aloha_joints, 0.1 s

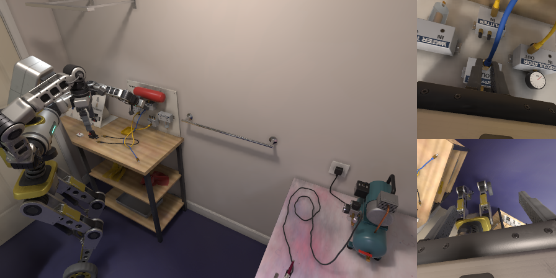R joints -15 145 50 89 145 -106 40, 342 -215 1258, 0 0 -100, 0 -100 0, 110. L joints 97 50 -95 94 -129 89 89, 576 351 999, 48 48 -73, -70 71 1, 16. Torso joints 376. Base. Camera 580 -1217 1784, 22 79 -57, 96 -28 -1
[1.688, 0.869, -1.664, 1.643, -2.247, 1.557, 1.560, 0.14, -0.257, 2.530, 0.877, 1.552, 2.530, -1.852, 0.701, 1.00, 0.376, 0.000, 0.000, 0.000]

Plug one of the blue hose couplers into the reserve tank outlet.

[1.686, 0.869, -1.664, 1.631, -2.253, 1.546, 1.552, 0.00, -0.259, 2.532, 0.877, 1.550, 2.530, -1.852, 0.701, 1.00, 0.376, 0.000, 0.000, 0.000]
